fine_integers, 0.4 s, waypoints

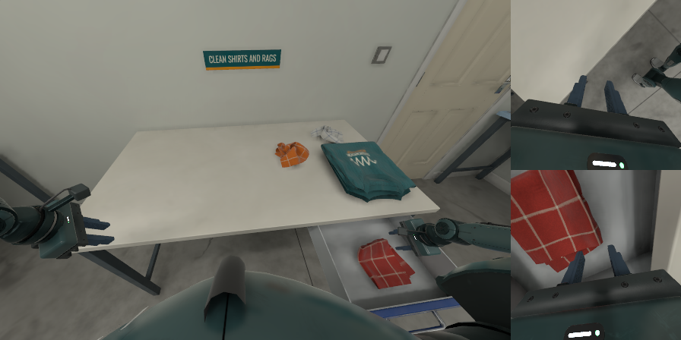R 339 -584 737, 32 1 -95, 95 -1 32, 44. L 368 352 961, 34 -18 -92, -83 -52 -21, 34. Base. Head -7 43. Camera 112 -10 1380, 73 -9 -68, -12 -99 0
33869,-58446,73688,20595,20431,3419,4350,36841,35196,96066,-26513,15381,-6045,3435,0,0,0,-1204,7494

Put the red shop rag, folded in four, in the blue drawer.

35006,-57503,68249,20603,20421,3410,4350,36837,35165,96047,-26514,15381,-6045,3435,-5,0,-1,-1221,7502
